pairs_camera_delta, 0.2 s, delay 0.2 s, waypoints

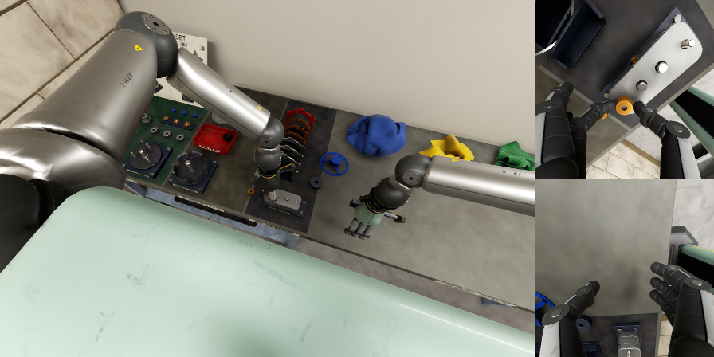R 305 142 719, 0 46 89, -32 84 -44, 73, tips 0 -46 145, 23 45 147, 0 45 147, -23 45 147. L 3 47 772, 1 47 89, 33 83 -44, 23, tips 0 21 145, 23 -79 145, 0 -20 147, -23 -84 142. Base. Head 19 62. Camera 1637, 0 -47 -88

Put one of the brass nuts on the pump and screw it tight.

R: position x=+0 y=+0 z=+0 rotation rx=+0.2 ry=+0.3 rz=-0.1 grip=+1 thumb thumb_x=+0 thumb_y=+0 thumb_z=+0 index index_x=+0 index_y=+0 index_z=+0 middle middle_x=+0 middle_y=+0 middle_z=+0 ring ring_x=+0 ring_y=+0 ring_z=+0 | L: position x=+0 y=-2 z=-4 rotation rx=-0.1 ry=-14.6 rz=-27.7 grip=+7 thumb thumb_x=+0 thumb_y=+4 thumb_z=+0 index index_x=+0 index_y=-4 index_z=-2 middle middle_x=+0 middle_y=-4 middle_z=+0 ring ring_x=+0 ring_y=-3 ring_z=-2 | base forward=+0 left=+0 turn_left=+0.0
